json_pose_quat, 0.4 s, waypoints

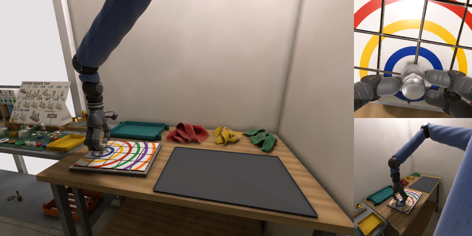R 591 93 50, 0 0 -100, -85 -52 0, 32, tips 0 -28 159, 15 27 160, -15 26 160. Base. Camera 225 -571 390, 79 54 -29, 56 -83 -1
{"arm": {"position": [0.591, 0.093, 0.050], "rotation": [0.000, 0.872, -0.489, -0.003], "gripper": 0.032, "thumb": [0.000, -0.028, 0.159], "index": [0.015, 0.027, 0.160], "middle": [-0.015, 0.026, 0.160]}, "base": [0.000, 0.000, 0.000]}

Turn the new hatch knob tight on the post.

{"arm": {"position": [0.591, 0.093, 0.051], "rotation": [-0.001, 0.993, -0.114, 0.000], "index": [0.015, 0.026, 0.160]}, "base": [0.000, 0.001, 0.000]}
